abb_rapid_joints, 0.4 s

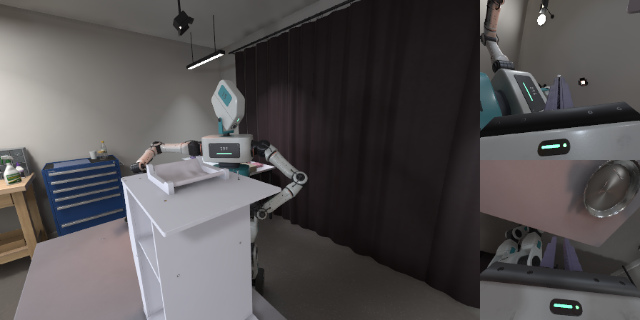R joints 82 98 -97 110 -80 93 39, 230 -461 172, -33 18 -93, -47 -88 0, 18. L joints 42 49 -86 97 29 89 -8, 332 101 388, -9 -57 82, 79 45 41, 2. Torso joints 400. Base. Camera 1350 355 703, -95 -20 -22, -20 98 -3
T_ROB_R: MoveAbsJ [82.5,98.0,-97.0,110.3,-79.9,92.9,39.5], vmax, fine, tool0;
T_ROB_R: g_MoveTo 18.4;
T_ROB_L: MoveAbsJ [42.2,48.6,-86.3,97.4,29.2,88.7,-7.7], vmax, fine, tool0;
T_ROB_L: g_MoveTo 2.4;
Set_torso [400.3];
Set_base [0.0,0.0,0.0];

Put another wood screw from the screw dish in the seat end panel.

T_ROB_R: MoveAbsJ [82.5,98.0,-97.0,110.3,-79.9,92.8,39.4], vmax, fine, tool0;
T_ROB_L: MoveAbsJ [42.2,48.4,-86.3,97.2,29.2,88.7,-7.7], vmax, fine, tool0;
T_ROB_L: g_MoveTo 0.0;
Set_base [-2.8,0.0,3.9];
